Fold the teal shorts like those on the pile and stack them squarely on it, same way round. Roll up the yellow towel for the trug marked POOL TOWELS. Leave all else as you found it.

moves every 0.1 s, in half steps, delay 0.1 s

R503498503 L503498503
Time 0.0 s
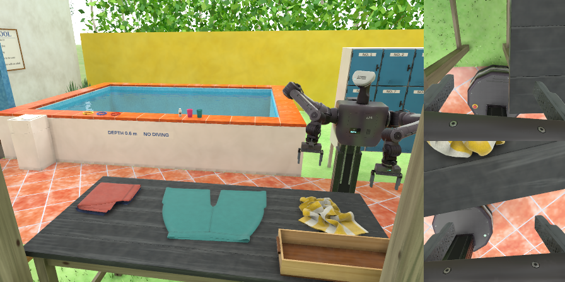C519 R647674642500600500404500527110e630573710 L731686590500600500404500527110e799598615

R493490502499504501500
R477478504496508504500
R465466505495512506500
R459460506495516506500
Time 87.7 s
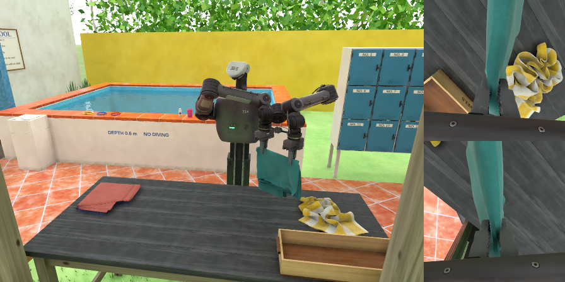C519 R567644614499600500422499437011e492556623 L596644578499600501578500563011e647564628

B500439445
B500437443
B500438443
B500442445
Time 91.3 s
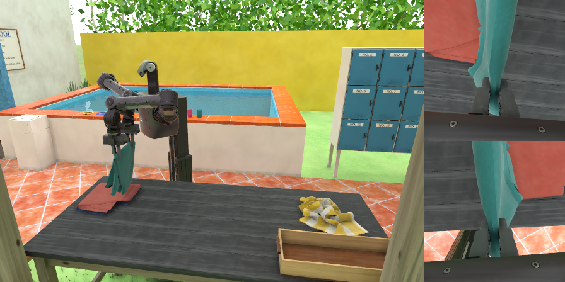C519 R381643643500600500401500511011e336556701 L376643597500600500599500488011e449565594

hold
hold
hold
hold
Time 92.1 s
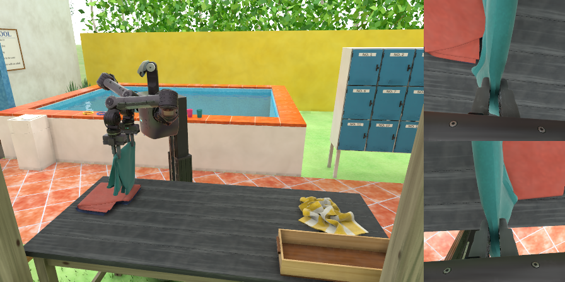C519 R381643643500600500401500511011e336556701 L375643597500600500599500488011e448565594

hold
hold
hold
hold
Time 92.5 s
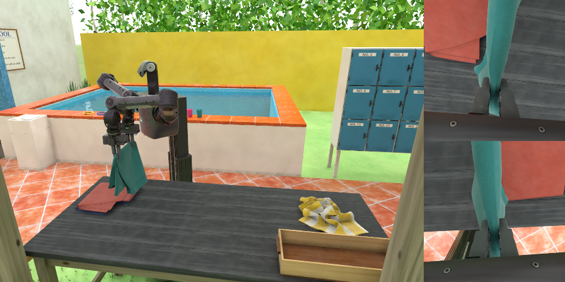C519 R381643643500600500401500511011e336556701 L375643597500600500599500488011e448565594

hold
hold
hold
hold
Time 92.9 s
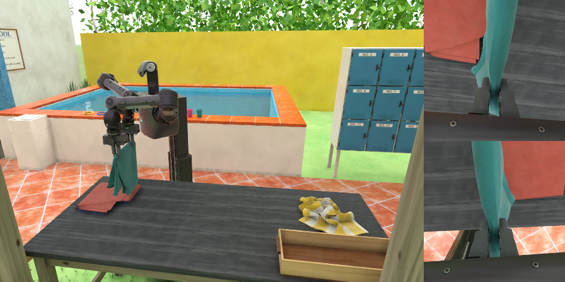C519 R381643643500600500401500511011e336556701 L375643597500600500599500488011e448565594

hold
hold
hold
hold
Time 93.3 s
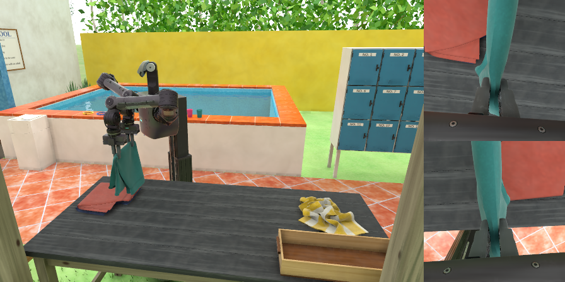C519 R381643643500600500401500511011e336556701 L375643597500600500599500488011e448565594

hold
hold
hold
hold
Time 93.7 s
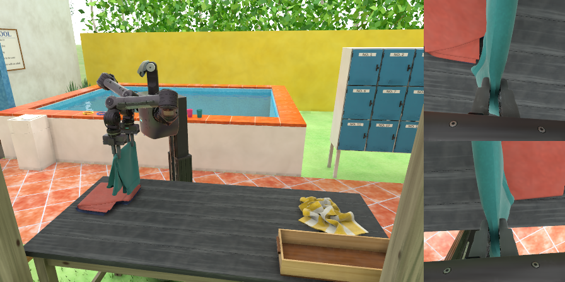C519 R381643643500600500401500511011e336556701 L375643597500600500599500488011e448565594

hold
hold
hold
hold
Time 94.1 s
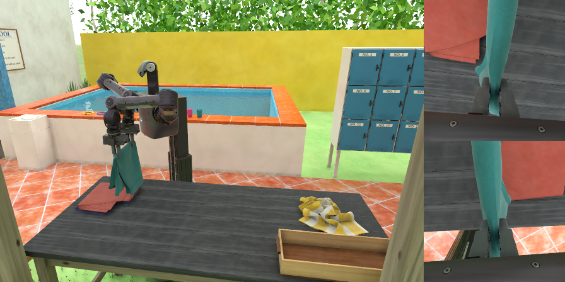C519 R381643643500600500401500511011e336556701 L375643597500600500599500488011e448565594

hold
hold
hold
hold
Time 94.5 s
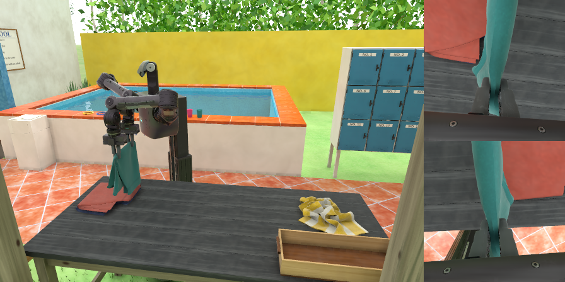C519 R381643643500600500401500511011e336556701 L375643597500600500599500488011e448565594

hold
hold
hold
hold
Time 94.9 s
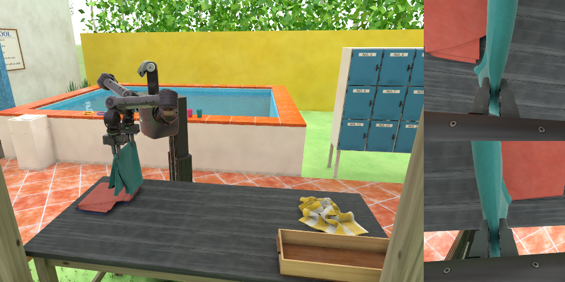C519 R381643643500600500401500511011e336556701 L375643597500600500599500488011e448565594

hold
hold
hold
hold
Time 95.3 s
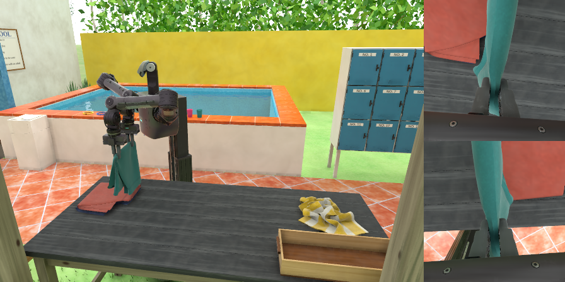C519 R381643643500600500401500511011e336556701 L375643597500600500599500488011e448565594

hold
hold
hold
hold
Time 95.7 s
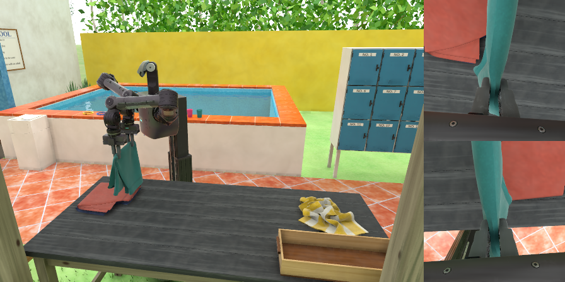C519 R381643643500600500401500511011e336556701 L375643597500600500599500488011e448565594

hold
hold
hold
hold
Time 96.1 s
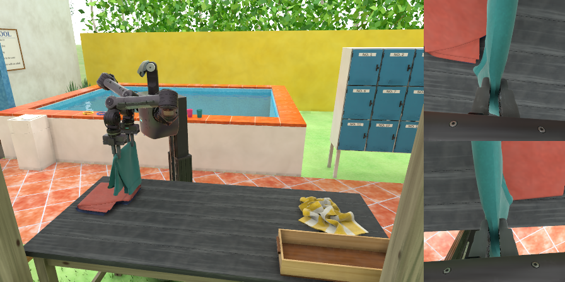C519 R381643643500600500401500511011e336556701 L375643597500600500599500488011e448565594

hold
hold
hold
hold
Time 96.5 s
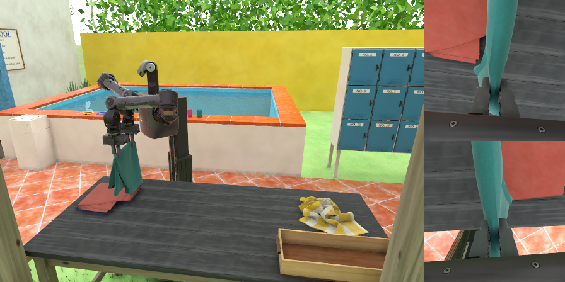C519 R381643643500600500401500511011e336556701 L375643597500600500599500488011e448565594

hold
R511498502500500497500 L511498502500500497500
R521500501498500493500 L521498501498500493500
R527500501498500490500 L525500499498500490500e500492503
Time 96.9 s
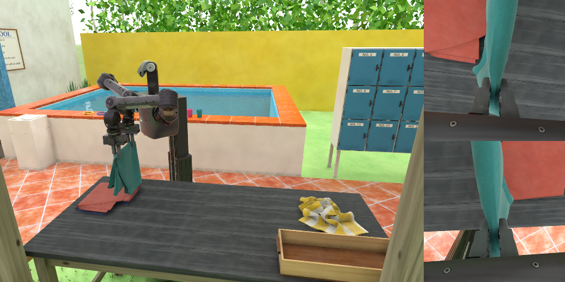C519 R382643643501600500401501511011e336556701 L376643597501600500599499488011e449565594

R527502501498500490500 L528502499498500490500e497486509
R524504501498500490500 L525504499498500490500e495482509
R523504502500500489500 L524504501497500489500e488482507
R520506502498500487500 L521506501498500487500e480484506
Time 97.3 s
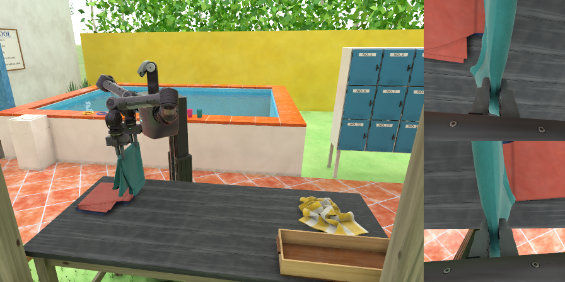C519 R387644642508600499401508511011e334559700 L382644596508600499599492488011e449562595

R514512502498500487500 L516510501498500487500e476486505
R506520503498500490500 L507518501498498490500
R500526503498500490500 L500526503498500493500
R497536503498500493500 L497536503498500493500
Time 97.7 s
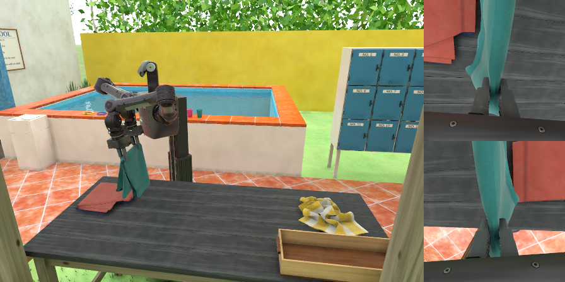C519 R390647642517599498402517511011e330563699 L385647596517599498598483489011e445560596

R493542504498500496500 L492542503500500494500
R485538508500500497500 L485538505
R478532506 L476532508
R468530508 L468528508
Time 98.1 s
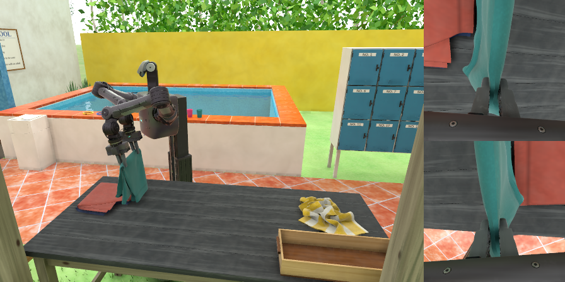C519 R388656642521598498403521511011e326569699 L383656596521598498597479489011e438561595

R461528510 L461526507
R459526508e482506513 L459526508
R459526508 L461526507
R462528508 L462526506
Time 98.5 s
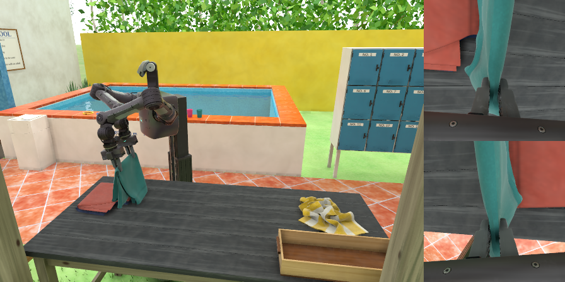C519 R380663643521598498403521511011e322572702 L375663597521598498597479489011e428563594

R466528507 L466528507
R466528507 L466528507
R465528508 L466528507e451512509
R466526507 L466526507
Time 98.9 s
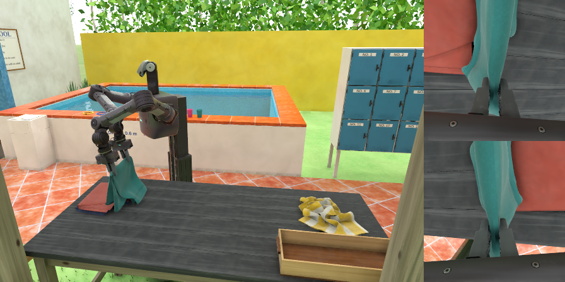C519 R372670644521598498403521511011e318575704 L367670598521598498597479489011e418566595

R468526508 L466524507e459524503
R469524507 L469524507497500500500e463534498
R469524507 L470524505
R469524507 L470522505
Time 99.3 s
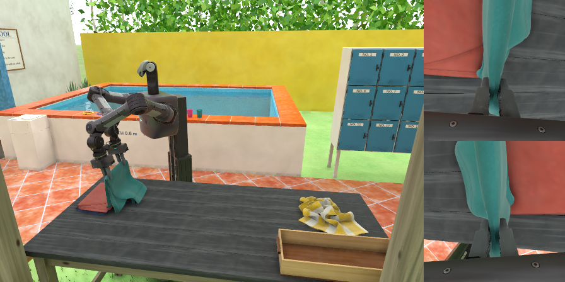C519 R364676645521598498403521511011e315578706 L359676598521598497597479489011e409570595

R472522507 L472520507499500501500
R473520508 L473520508496500502500
R475518507 L475518507
R476516505e497502503 L476516505
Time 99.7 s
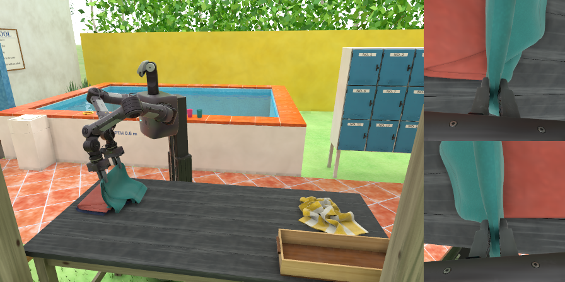C519 R358681645521598498403521511011e313580708 L353681599520598496597479489011e402574597

R478516506 L477514504499502501500
R482514505 L482514505
R483512506 L485510505497500500500
R490506505 L490506505
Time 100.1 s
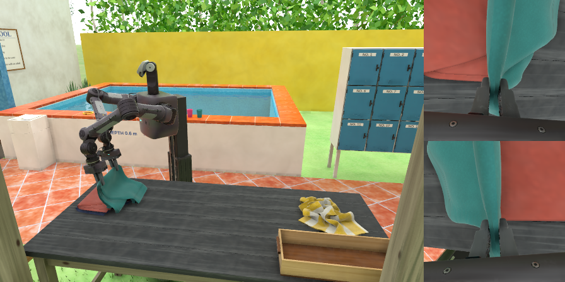C519 R353685646521598498403521511011e312581709 L347685600520598495597480489011e397577599

hold
hold
hold
hold
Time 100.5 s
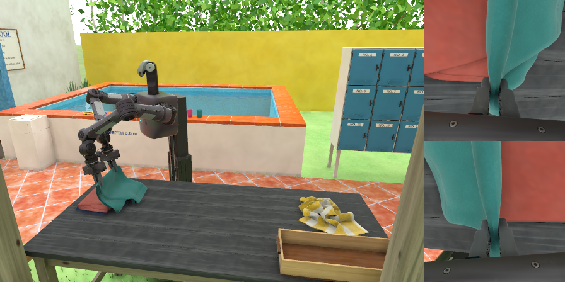C519 R351686646521598498403521511011e311582709 L346686600520598494597479489011e396578600

hold
L500496503
hold
L500498503
L500498503
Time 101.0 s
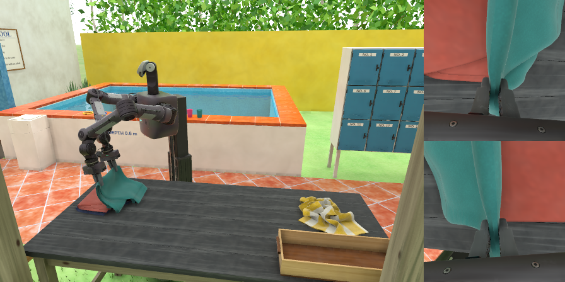C519 R351686646521598498403521511011e311582709 L346686600520598494597479489011e396578600

hold
L500498503
R493504504 L494504503
R487510505499500499500 L487510505
R482514505498500496500 L482512505497500500500e478520509
R478514506 L479514505e478530506
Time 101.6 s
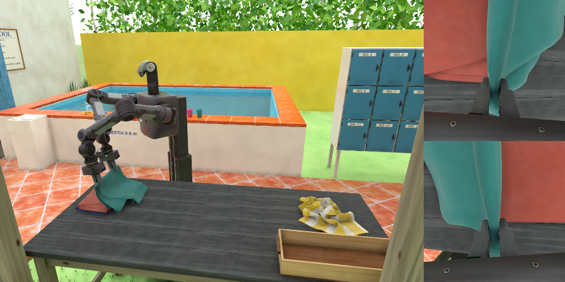C519 R350687646521598498403521511011e311583710 L344687600520598494597479489011e394579601

R475516507500500497500 L476518505497502500500e473532511
R475520507498500496500 L475520507496502502500
R473520505498500496500 L473520505496500502500
R472520507498500496500 L472518507496500502500
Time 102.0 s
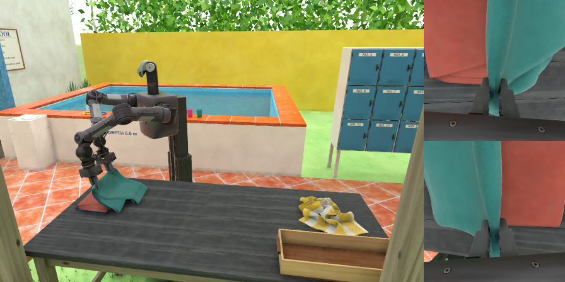C519 R345691647524597497404524511011e309585712 L339692601520598492597479489011e389584603

R469522507500500494500 L471520508
R469522507 L469522507496502502500
R468522505498500496500 L469522504494502500500
R469522507500500494500 L470522505496500499500
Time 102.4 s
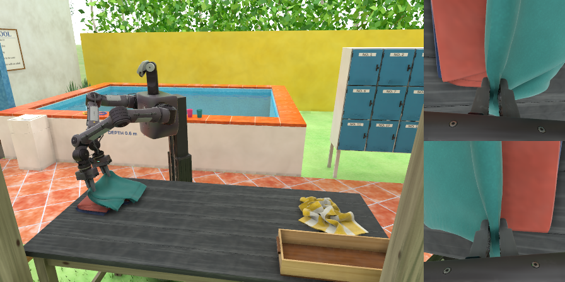C519 R338697648528596497405528511011e307589714 L332696602519598489597480489011e383589608

R469522507500500494500 L470522505497500497500
R472522507498500496500 L473522505496500496500
R473520505498500496500 L473520505496502496500
R473518505500500494500 L473518505496502496500
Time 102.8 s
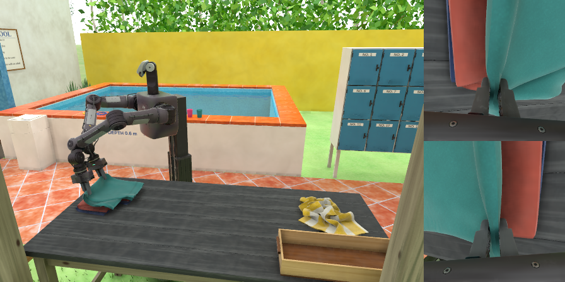C519 R331702649532595496406532511011e305593715 L325702602522597486597477489011e375596616

R476516505500500494500 L477516504
R477514504498500496500 L480514503497500497500
R480514503 L484512502497500497500
R485512505500500497500e499524499 L487510505
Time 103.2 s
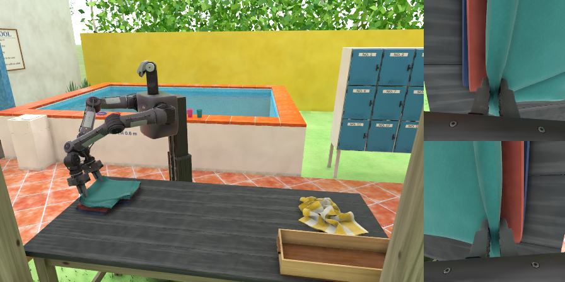C519 R325706649536593496407536510011e305596716 L319706603525596484596473489011e369604627

L496504504497500500500e490540537
Le495528523
hold
L507498501
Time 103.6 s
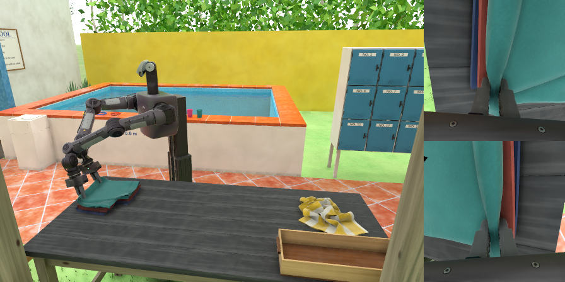C519 R323708650537593496408538510011e305598716 L317708604526595483596472490011e366611634

hold
hold
hold
R500498500 L510496501
hold
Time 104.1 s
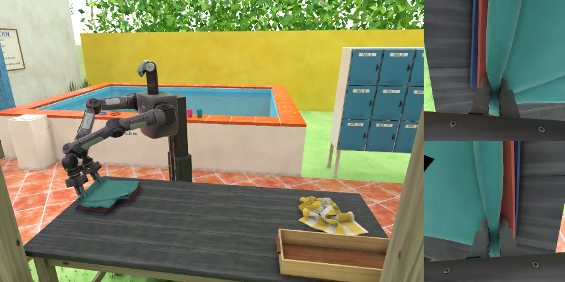C519 R323708650537593496408537510011e305599716 L317708604525595483596473490011e366611634

hold
hold
R501500501500500500517 L507498501500500500517
hold
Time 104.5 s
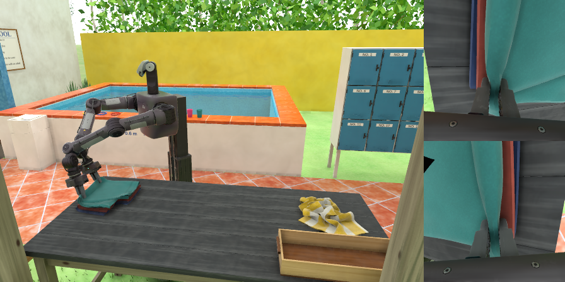C519 R323708649537593496408537510011e305599716 L317708603525595483596473490011e367611633

hold
hold
hold
hold
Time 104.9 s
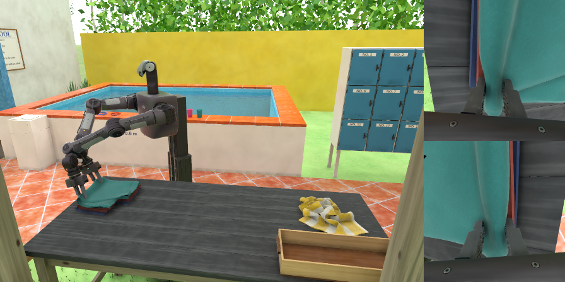C519 R322708649537593496408538510028e305599716 L317708603526595483596472490028e367611633

R504498501500500500508 L509496503500500500508
hold
R503498500500500500508 L509498503500500500508
hold
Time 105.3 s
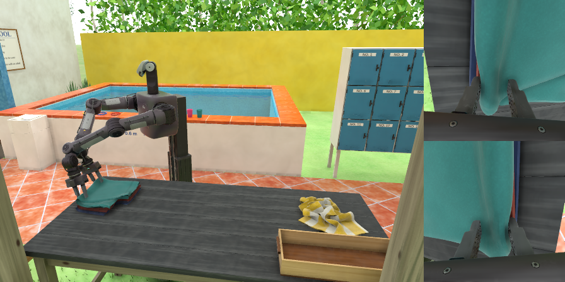C519 R323708649537593496408538511043e305599716 L317708603526595483596472490043e367611633

R501498501
R500498503499500501500 L506496503
R496496502500500503503 L503494503500500503503
R493494502500500506500 L500492503
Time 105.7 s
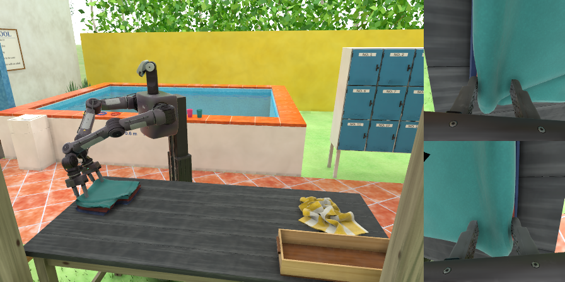C519 R322708649537593496408537510047e305599716 L317708603526595483596472489047e366611634

R493490502500500506500 L499490501500500503500
R494486503500500506500 L500486503
R494482503502500507506 L501480501500500503506
R496476502502500507500 L504476504502500504500
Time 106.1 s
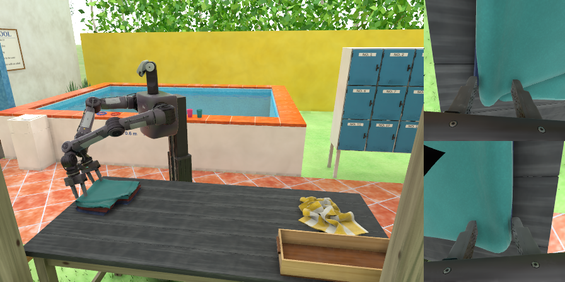C519 R320705650533594496406533511053e304597716 L315705603524596483596474489053e366610633

R499470501500500508504 L509470503502500507505
R501462501500500511500 L511460500500500508500
R504452501502500513507 L511450500502500507506
R507444501503500511500 L513444501502500507500
